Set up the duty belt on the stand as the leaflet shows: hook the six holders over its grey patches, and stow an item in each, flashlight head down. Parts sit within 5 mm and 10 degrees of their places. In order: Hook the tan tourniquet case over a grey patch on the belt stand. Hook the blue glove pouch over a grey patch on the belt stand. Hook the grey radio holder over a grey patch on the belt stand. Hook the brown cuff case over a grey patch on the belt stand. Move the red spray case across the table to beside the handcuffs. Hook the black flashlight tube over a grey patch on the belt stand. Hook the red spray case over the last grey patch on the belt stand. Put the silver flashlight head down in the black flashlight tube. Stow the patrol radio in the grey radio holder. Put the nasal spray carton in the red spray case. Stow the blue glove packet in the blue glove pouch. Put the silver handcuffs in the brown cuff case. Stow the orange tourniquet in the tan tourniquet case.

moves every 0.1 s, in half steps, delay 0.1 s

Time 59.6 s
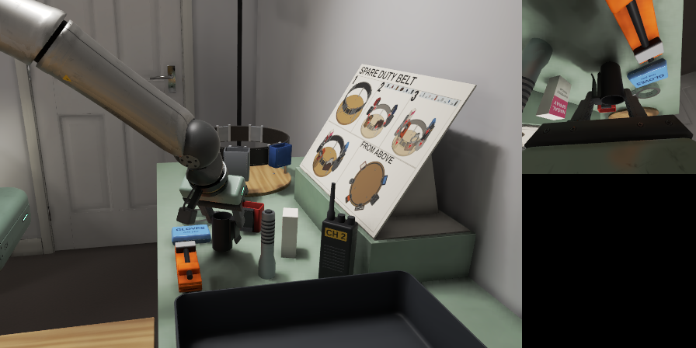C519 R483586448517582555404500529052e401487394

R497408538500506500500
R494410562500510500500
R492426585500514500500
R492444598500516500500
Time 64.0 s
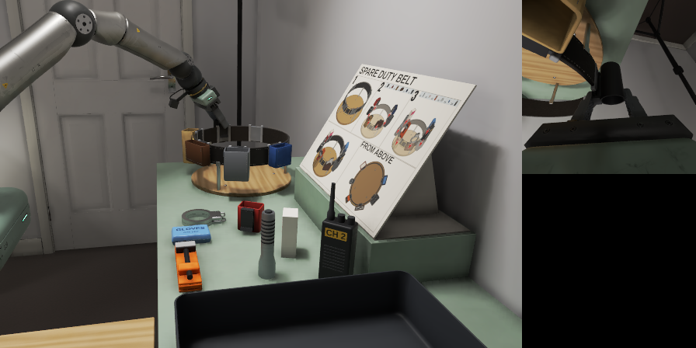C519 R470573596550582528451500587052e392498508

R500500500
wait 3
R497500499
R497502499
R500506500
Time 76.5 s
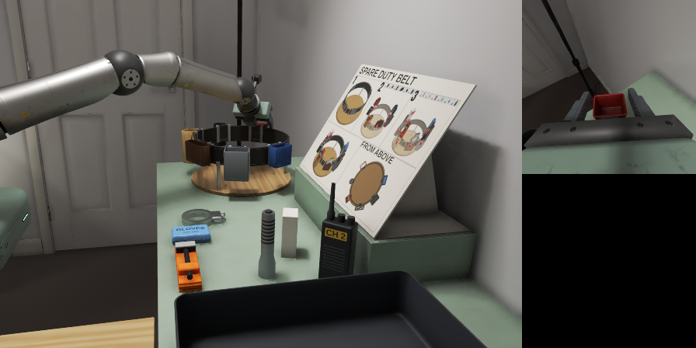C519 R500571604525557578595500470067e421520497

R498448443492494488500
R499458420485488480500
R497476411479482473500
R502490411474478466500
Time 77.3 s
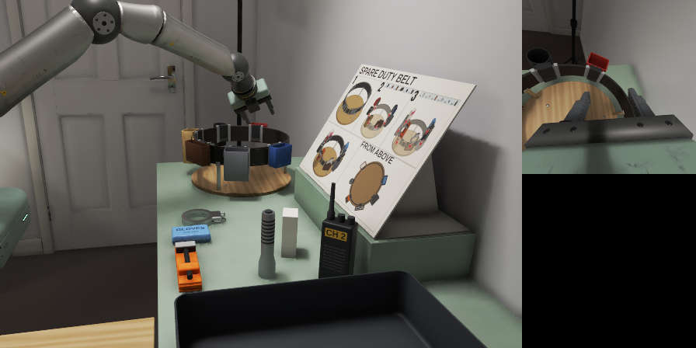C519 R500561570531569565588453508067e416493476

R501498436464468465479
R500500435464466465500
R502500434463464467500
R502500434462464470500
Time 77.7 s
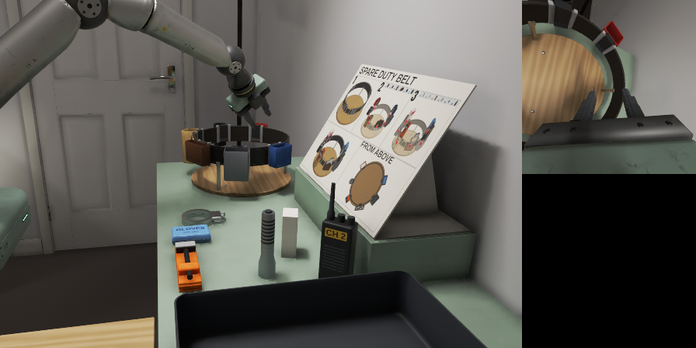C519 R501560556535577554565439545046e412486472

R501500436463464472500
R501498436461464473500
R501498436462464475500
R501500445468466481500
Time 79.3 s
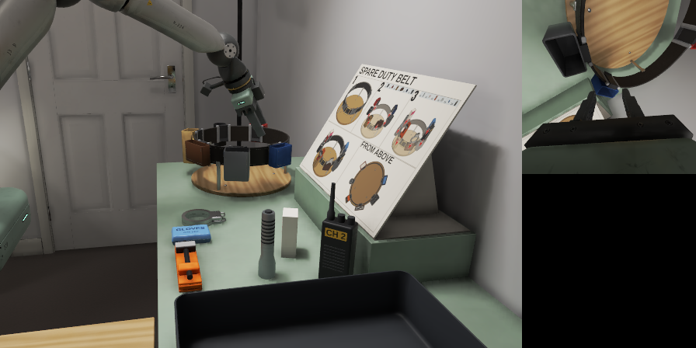C519 R501560526542587528498470596046e406477464

R501498441464462487500
R500498439461462489500
R501500436461460489500
R501500436460460492500
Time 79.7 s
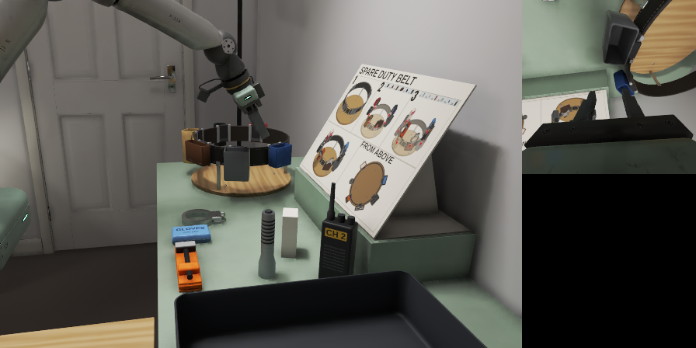C519 R501560513544589515467500594046e403475460

R499500437459460494500
R500500439461460495500
R501498436461460498500
R501500436460460500500
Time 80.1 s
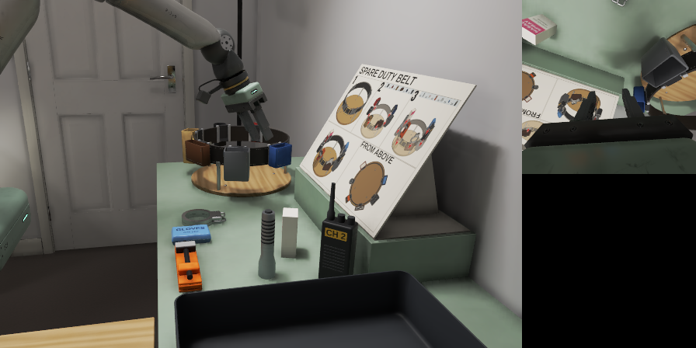C519 R501560498545589501440529575046e402473457

R500500439460460500500
R500500439461460502500e499496480
R499500437460460505500
R501500436460460505500
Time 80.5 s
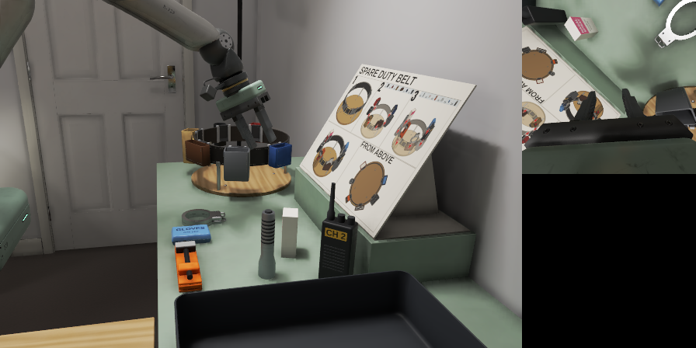C519 R501560484545589488421545541046e401472453

R500500439461460507500
R499500437460460509500
R501500436459460512500
R500500439460462514500
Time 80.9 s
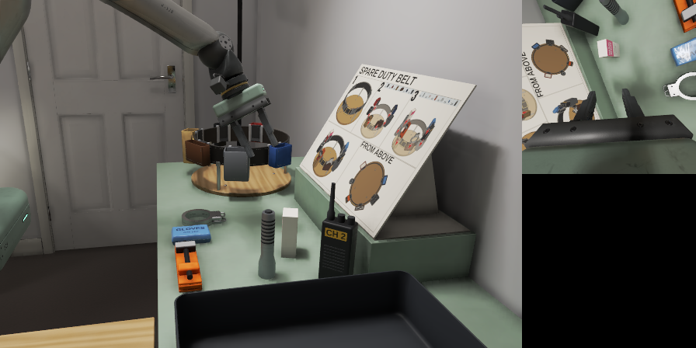C519 R501560470545586475411546498046e401471450

R499502437461464516500
R500502435461462516500
R499502433462464517500
R499504428464466518500
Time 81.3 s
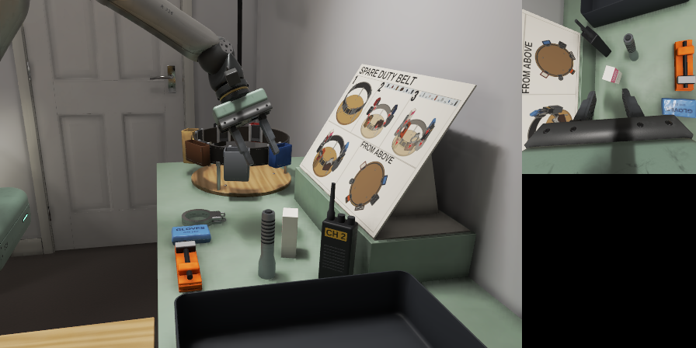C519 R501560456543582462412528461046e401471448

R502508425467468519500
R502512416471472517500
R503520413474478516500
R504528421482486509500
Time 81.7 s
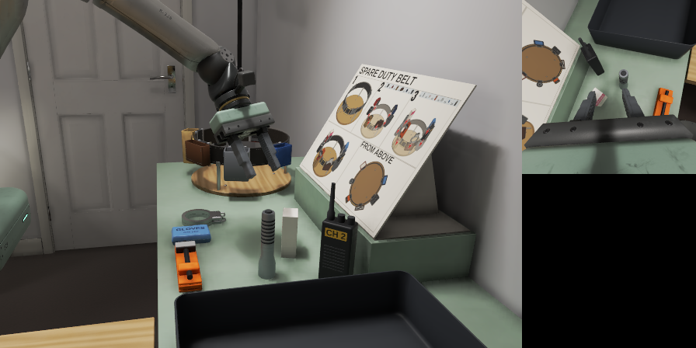C519 R502563437541578453421505439046e402472444

R507534436491492505500
R507532456496496502500
R505526475
R502514490
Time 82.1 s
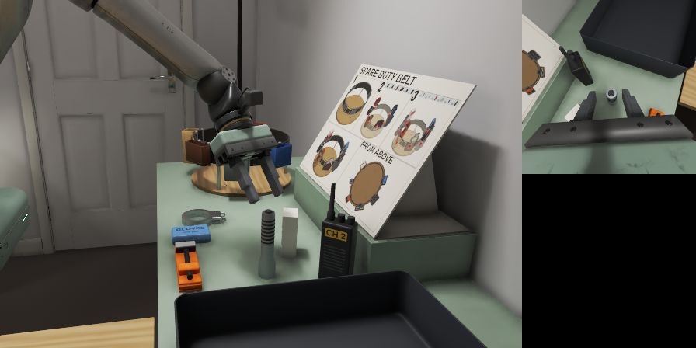C519 R503570427541577451424500435046e405474441

R501502497500500500500
hold
hold
R504516494
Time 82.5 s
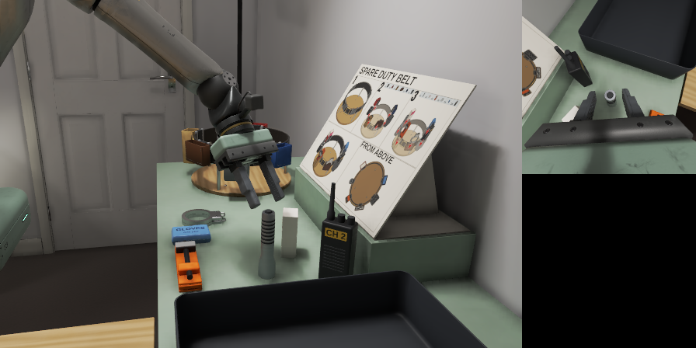C519 R503570426541577451424500435046e406474441

R509532486
R512542485
R511544486
R508538489
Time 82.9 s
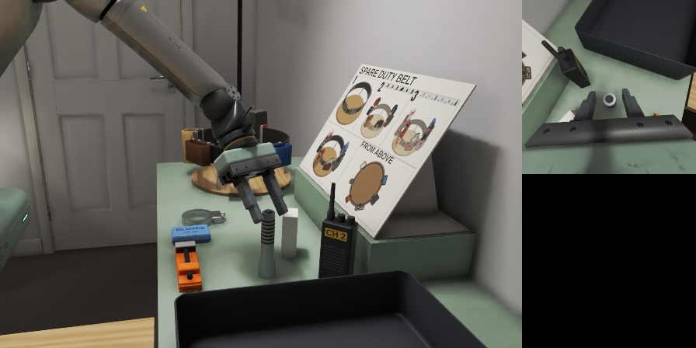C519 R505579423541577451424500436046e411478440

R505526493
R503514496
R501504497500500500460
R500502500500500500460
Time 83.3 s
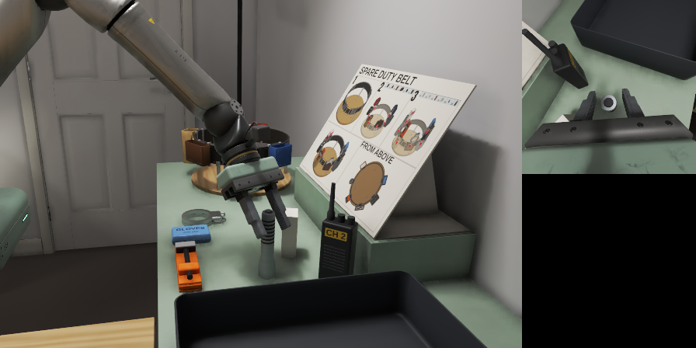C519 R506583422541577451424500435030e413480440

R500502500500500500470
hold
hold
R500482500
R500460500
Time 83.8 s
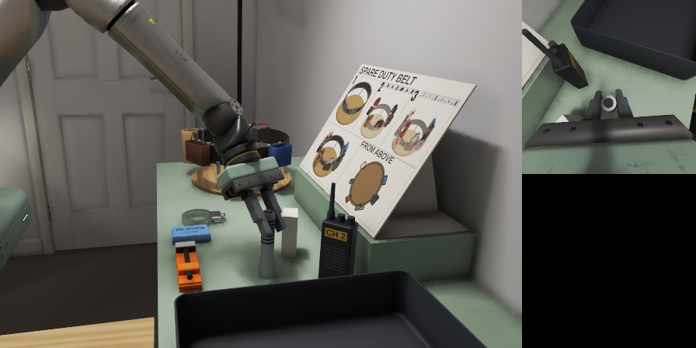C519 R506581422541577451424500435024e412480440

R498434505e471474488
R498418517500496500500
R493408539500492500500
R488410565500490500500
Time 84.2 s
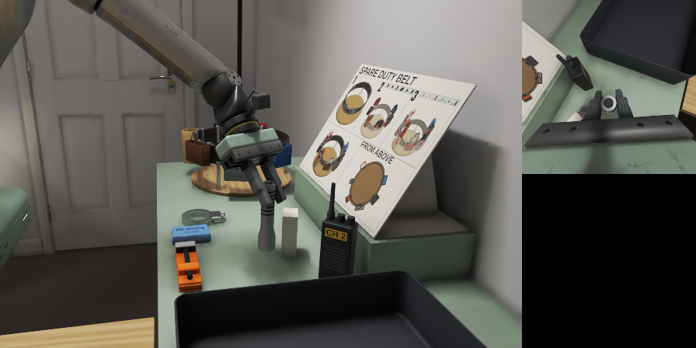C519 R505564427543577453426500433024e404473439

R486426586498486501500
R483446599498480501500
R480462605500478500500
R479470608500478500500
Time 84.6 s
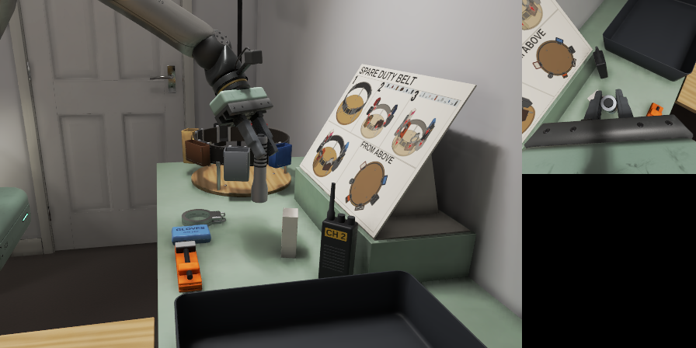C519 R501551448549577458436499423024e396468444

R481476611500476500500
R482480613500476500500
R479482612500476500500
R479484612500476500500
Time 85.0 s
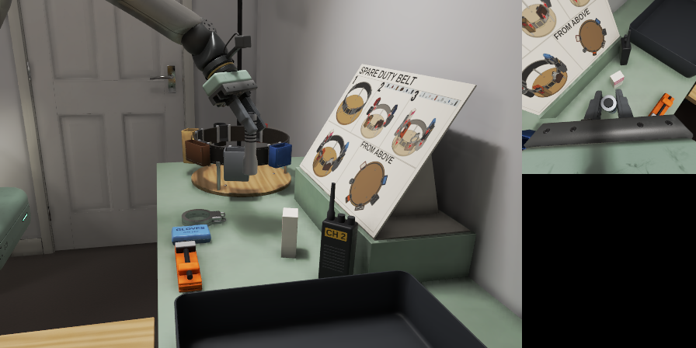C519 R497546473556577468451499413024e392466450

R479486612500476500500
R479488612500476500500
R479488612500476500500
R477488613500476500500e512512523
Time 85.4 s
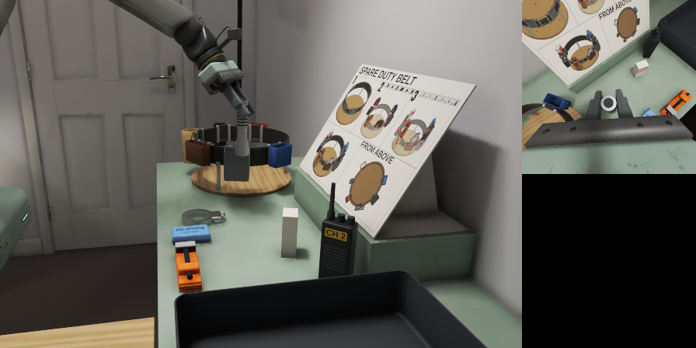C519 R492543498561576478468499405024e392467455

R477488613500476500500
R479490612500476500500
R478490615500476500500
R478490615500476500500
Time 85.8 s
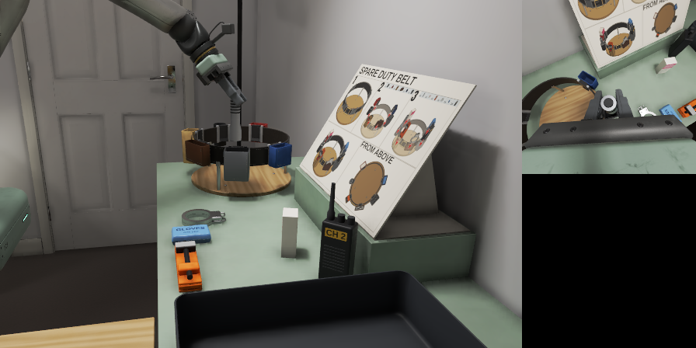C519 R487541524563577490486498401024e396470462

R477490613500476500500
R475492614500476500500
R476494611499476498500
R478494606499478498500
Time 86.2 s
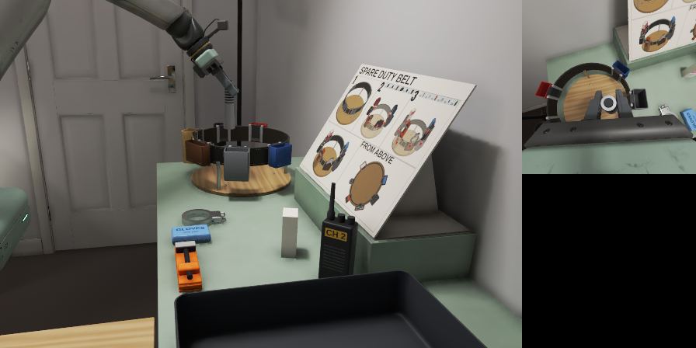C519 R482539549564577501504497400024e399476472

R481494593500482500500
R484494578502486499500
R488496556502490499500
R491498536500494500500
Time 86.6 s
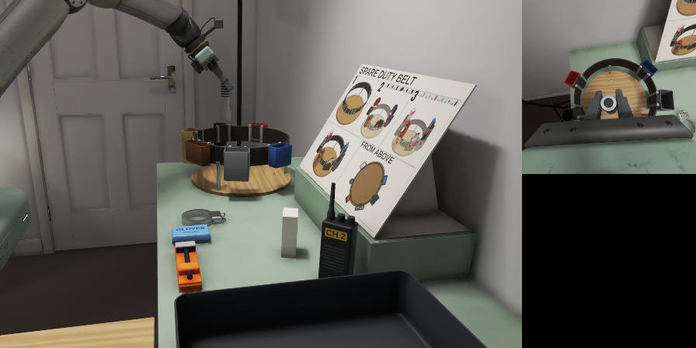C519 R478538567564576508515498401024e401481481

R498498517500496500500
hold
hold
hold
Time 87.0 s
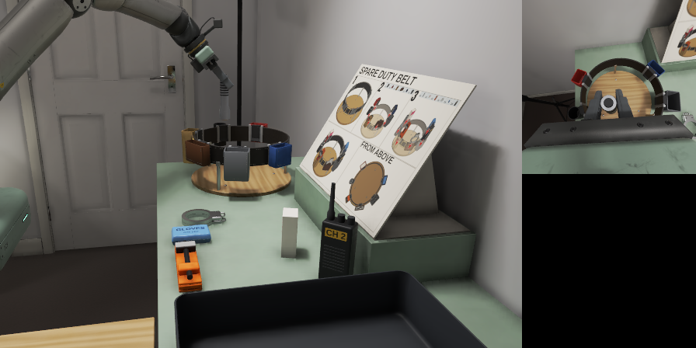C519 R478538569564576509517498402024e402482482

R495500521500498500500
R491498543500496500500
R486500568500494500500
R484502582500494500500
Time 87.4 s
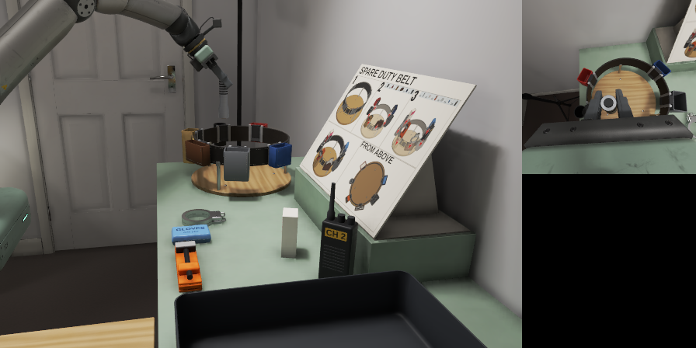C519 R476538578563577511520498402024e402487489

R483508585499496498500
R486514577
R488520560
R491528543
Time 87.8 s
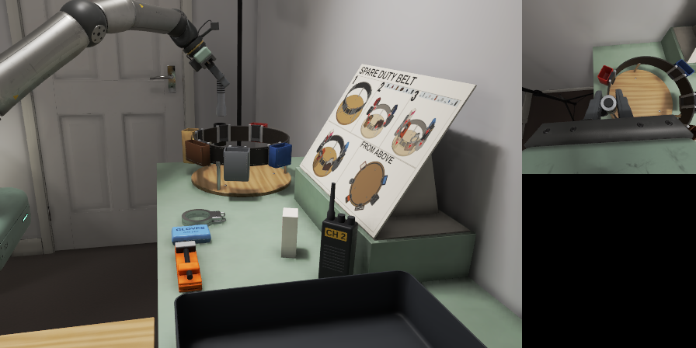C519 R473541595563576512522497402024e400500504

R495530525
R498530510
R501530502e511506495
R500528500
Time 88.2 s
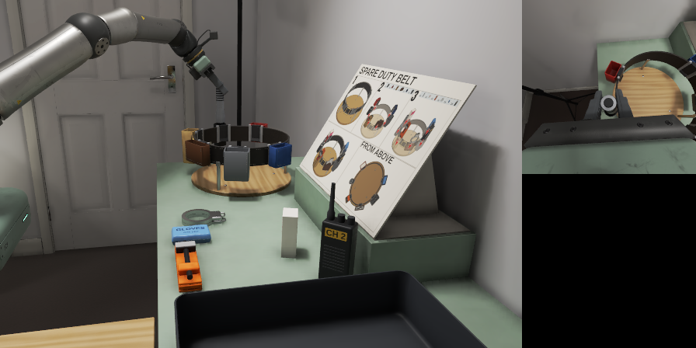C519 R472548598564576512522497402024e401504507

R500534500
R497544499
R499550498
R500550500
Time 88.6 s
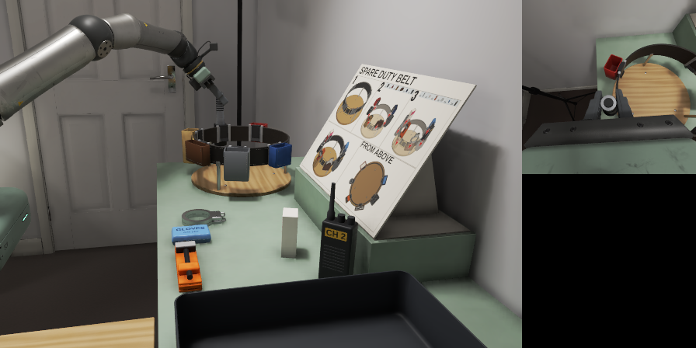C519 R472558598564576512522497402024e403505507

R500542500
R500528500
R500512500
hold
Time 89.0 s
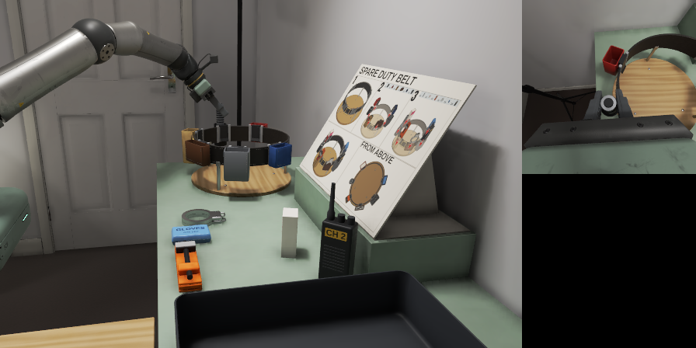C519 R472564598564576512522497402024e403507507

R497500499
hold
R500500500
R500500500500500500515
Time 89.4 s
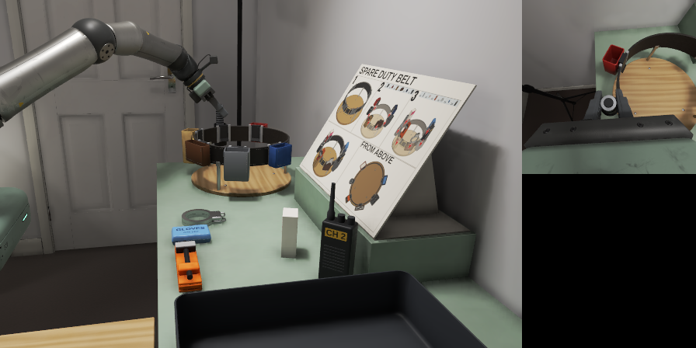C519 R472564598564576512522497402024e403507507

R500500500
hold
hold
R500498500
R500480500
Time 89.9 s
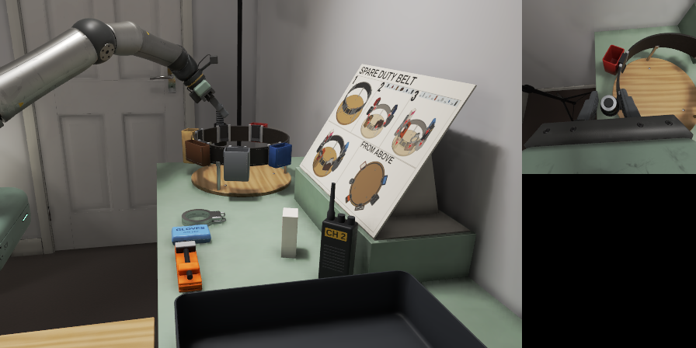C519 R472564598564576512522497402039e403507507

R500460500
R501436497
R503418492
R510408472500502500500
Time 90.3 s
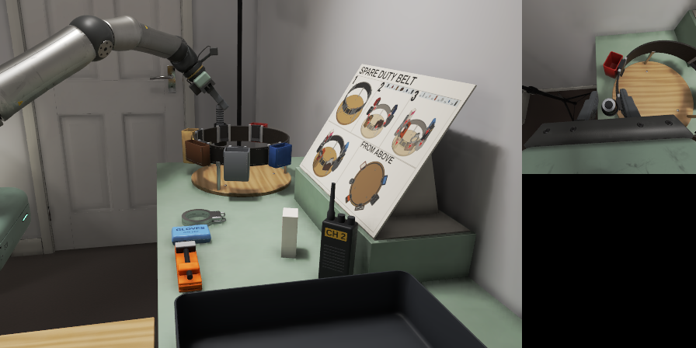C519 R472553598564576512522497402039e402503506

R518410448500506500500
R529430420502508499500e510442436
R535454401501510497500e512434419
R537474389501514497500e506438420
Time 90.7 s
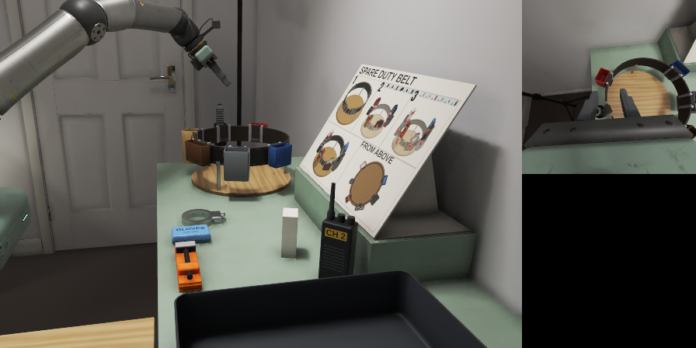C519 R477536584565575510517498402039e403491493

R537488389501516497509
R539498388501516497500
R538502386501516497500
R538506386499516498500
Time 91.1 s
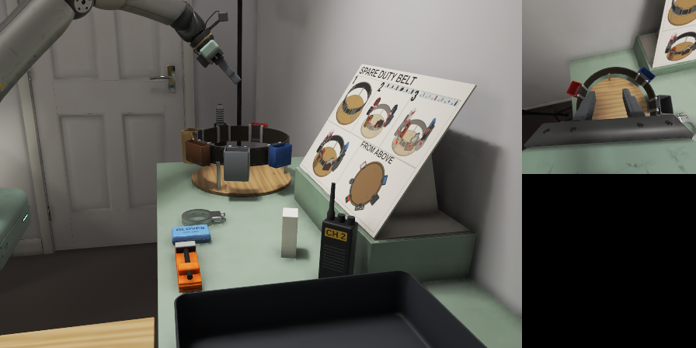C519 R485534558568574503505498400048e401479477

R537506389499516498500
R539508388500518496500
R536508387500518496500
R536510387499516498500
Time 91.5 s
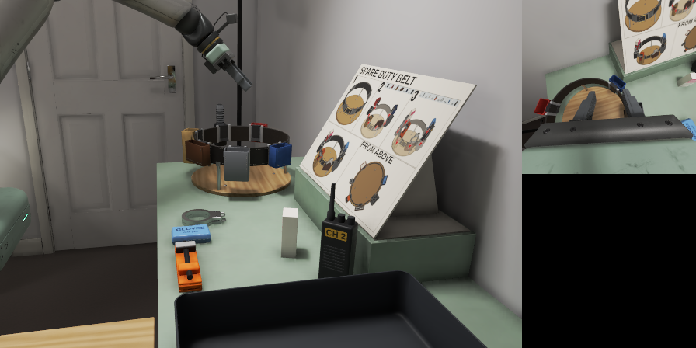C519 R494535533570572494492499400048e399473466

R536512387499516498500e496486457
R538514386500516496500e500488460
R537512389500516496500
R537514389499516498500
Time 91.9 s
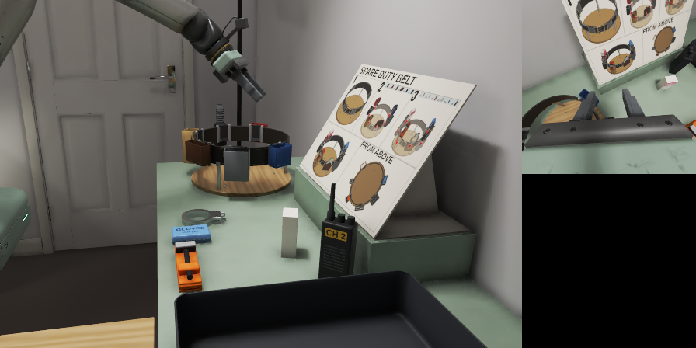C519 R502538507570570485480499402048e398470457

R537516389499516498500
R536516387500516496500
R534516388500516496500
R534518388498518496500
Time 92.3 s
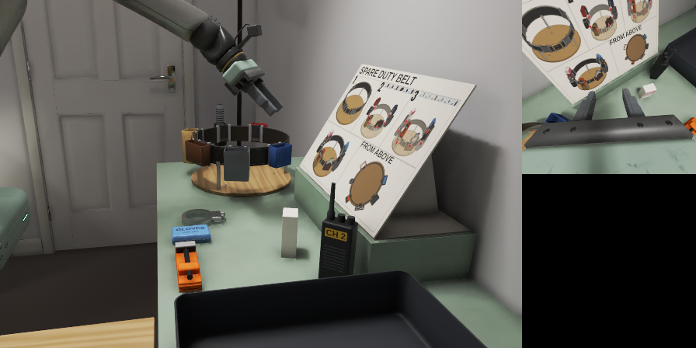C519 R510542482569568476468500405048e398470451

R534522388498518496500
R535524390498516496500
R534526390498516496500
R534532390498514496500
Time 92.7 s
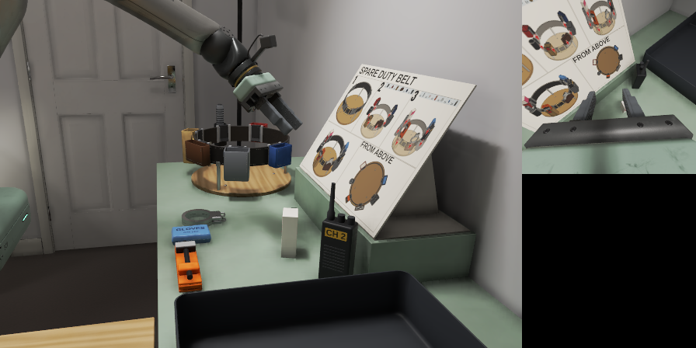C519 R518547457567566467456499410048e402472446

R535538392501512497500e531522468
R535550401499508498500e537528467
R536560412499506498500
R531562434499504498500
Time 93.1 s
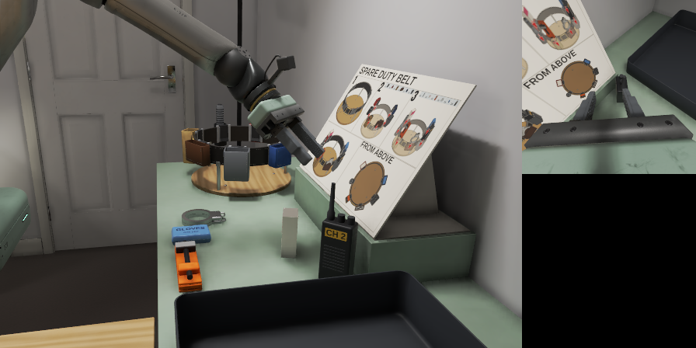C519 R526557434565565461449500414048e411478440

R525556453
R519544472
R514530484
R506516495
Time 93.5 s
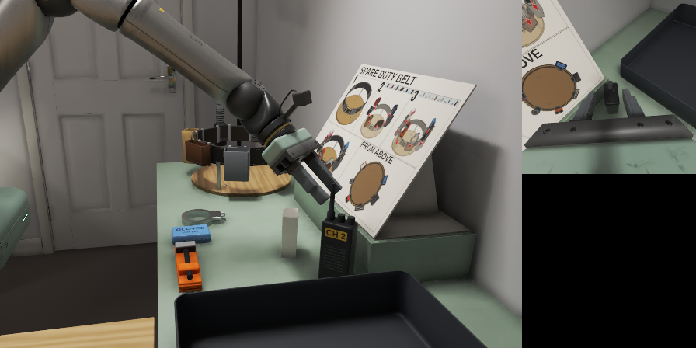C519 R532568425565564460448500415048e417484438

hold
hold
hold
R505516493
